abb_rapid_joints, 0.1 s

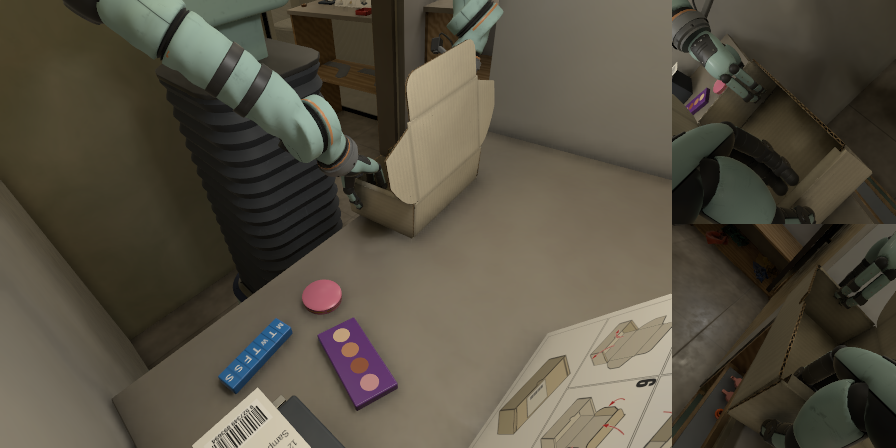R joints 83 32 -119 73 -31 26 96, 478 -68 871, -1 -5 -100, 9 99 -5, 6, tips 13 33 103, 18 49 105, 4 53 104. L joints 70 49 -90 82 121 -49 -37, 479 146 914, -1 14 -99, -10 98 14, 20, tips 13 -24 104, 18 -55 105, 4 -57 105. Torso joints 357. Base. Camera 899 -430 1286, -63 44 -63, 65 75 -12
T_ROB_R: MoveAbsJ [83.5,32.3,-118.6,72.8,-31.4,26.2,95.7], vmax, fine, tool0;
T_ROB_R: g_MoveTo 5.9;
T_ROB_R: Set_thumb [13.4,32.8,102.6];
T_ROB_R: Set_index [17.7,49.4,104.6];
T_ROB_R: Set_middle [3.8,53.1,103.9];
T_ROB_L: MoveAbsJ [70.5,48.9,-89.9,82.4,121.5,-48.6,-37.1], vmax, fine, tool0;
T_ROB_L: g_MoveTo 20.0;
T_ROB_L: Set_thumb [13.4,-23.5,104.2];
T_ROB_L: Set_index [17.6,-55.2,104.8];
T_ROB_L: Set_middle [3.8,-56.9,105.2];
Set_torso [356.7];
Set_base [0.0,0.0,0.0];

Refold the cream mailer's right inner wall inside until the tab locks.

T_ROB_R: g_MoveTo 0.0;
T_ROB_R: Set_thumb [14.4,39.8,100.6];
T_ROB_R: Set_index [17.7,43.4,102.6];
T_ROB_R: Set_middle [3.8,51.1,103.9];
T_ROB_L: MoveAbsJ [72.8,51.0,-89.4,85.2,122.5,-50.6,-34.7], vmax, fine, tool0;
T_ROB_L: g_MoveTo 21.7;
T_ROB_L: Set_thumb [13.2,-22.6,104.5];
T_ROB_L: Set_index [17.8,-55.6,105.0];
T_ROB_L: Set_middle [3.8,-56.2,104.7];
Set_base [-0.1,0.0,0.0];
